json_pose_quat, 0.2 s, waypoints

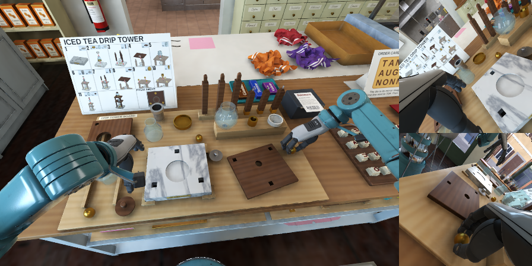R 481 -379 785, 0 3 -100, -1 100 3, 19, tips 15 29 124, 24 62 125, 6 64 125. L 395 138 909, 0 0 -100, -100 6 0, 96, tips 15 12 123, 23 -106 124, 6 -106 125. Base. Camera 159 -8 1319, 63 -6 -78, -10 -100 0
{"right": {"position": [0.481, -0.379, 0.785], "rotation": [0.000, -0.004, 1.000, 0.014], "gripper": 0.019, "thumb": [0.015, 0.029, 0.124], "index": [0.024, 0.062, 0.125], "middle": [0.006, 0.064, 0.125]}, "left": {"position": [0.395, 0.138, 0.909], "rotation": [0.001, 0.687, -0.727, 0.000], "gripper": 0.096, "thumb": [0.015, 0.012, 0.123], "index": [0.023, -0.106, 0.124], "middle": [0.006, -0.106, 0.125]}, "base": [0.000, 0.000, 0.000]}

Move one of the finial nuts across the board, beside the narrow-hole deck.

{"right": {"gripper": 0.021, "thumb": [0.015, 0.027, 0.124], "index": [0.024, 0.063, 0.125]}, "left": {"position": [0.411, 0.159, 0.916], "rotation": [0.001, 0.624, -0.781, 0.000]}, "base": [-0.001, 0.000, 0.000]}
